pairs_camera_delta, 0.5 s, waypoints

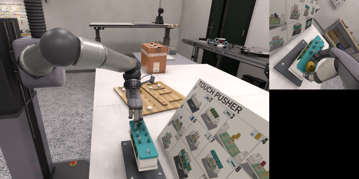R 9 113 641, -2 92 40, 11 40 -91, 32, tips 12 17 105, 20 62 105, 6 62 105, -8 34 55. Base. Camera 1220, 2 -92 -39

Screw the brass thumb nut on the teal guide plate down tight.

position x=+0 y=-1 z=-1 rotation rx=+1.0 ry=-53.7 rz=-23.6 grip=+1 thumb thumb_x=+0 thumb_y=+0 thumb_z=+0 index index_x=+0 index_y=+0 index_z=+0 middle middle_x=+0 middle_y=-1 middle_z=+0 ring ring_x=+0 ring_y=+0 ring_z=+0 | base forward=+0 left=+0 turn_left=+0.0
